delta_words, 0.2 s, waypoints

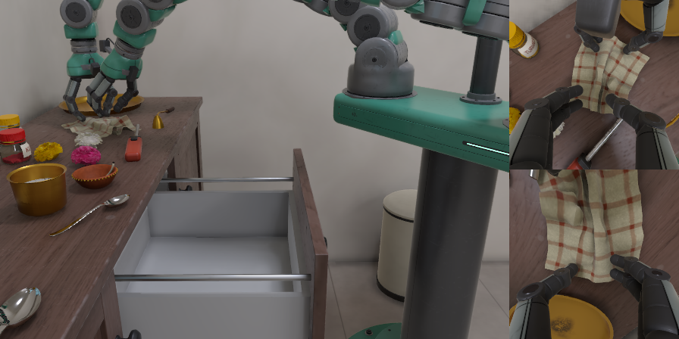R -407 271 1140, 0 100 0, -80 0 -60, 46, tips 0 -32 145, 12 31 146, -12 31 147. L -337 236 1047, -46 86 24, 62 11 78, 32, tips 0 25 145, 12 -24 147, -12 -24 146. Camera 1102, -1 35 94, 100 1 0

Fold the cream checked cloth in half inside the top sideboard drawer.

R right 1 down 12 cw 4 open 1t500500500i500500500m500500500 L right 0 close 1t500500500i500500500m500500500
